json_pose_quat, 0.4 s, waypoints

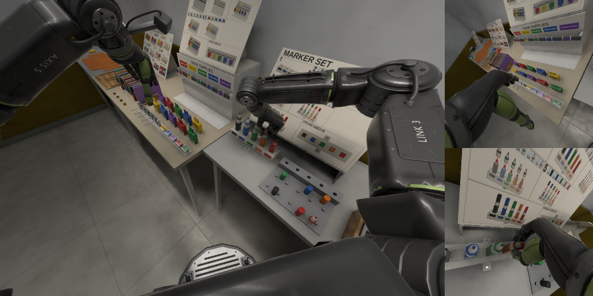R 492 -283 112, 1 0 -100, -1 -100 0, 17, tips 15 30 124, 24 62 125, 6 61 125, -11 43 56, -22 42 51. L 555 100 300, 0 0 -100, -100 0 0, 96, tips 15 12 123, 21 -106 124, 4 -106 125, -13 -107 122, -28 -104 102. Base. Camera 100 -16 523, 64 -14 -76, -21 -98 0
{"right": {"position": [0.492, -0.283, 0.112], "rotation": [0.000, 1.000, -0.004, 0.003], "gripper": 0.017, "thumb": [0.015, 0.030, 0.124], "index": [0.024, 0.062, 0.125], "middle": [0.006, 0.061, 0.125], "ring": [-0.011, 0.043, 0.056], "little": [-0.022, 0.042, 0.051]}, "left": {"position": [0.555, 0.100, 0.300], "rotation": [0.000, 0.707, -0.707, -0.001], "gripper": 0.096, "thumb": [0.015, 0.012, 0.123], "index": [0.021, -0.106, 0.124], "middle": [0.004, -0.106, 0.125], "ring": [-0.013, -0.107, 0.122], "little": [-0.028, -0.104, 0.102]}, "base": [0.000, 0.000, 0.000]}

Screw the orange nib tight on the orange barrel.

{"right": {"position": [0.491, -0.284, 0.112], "rotation": [-0.001, 0.941, 0.340, -0.001], "gripper": 0.026, "thumb": [0.015, 0.027, 0.124], "index": [0.024, 0.067, 0.125], "middle": [0.006, 0.067, 0.125], "ring": [-0.011, 0.042, 0.059], "little": [-0.022, 0.040, 0.053]}, "left": {"position": [0.555, 0.099, 0.300]}, "base": [0.000, 0.000, 0.001]}
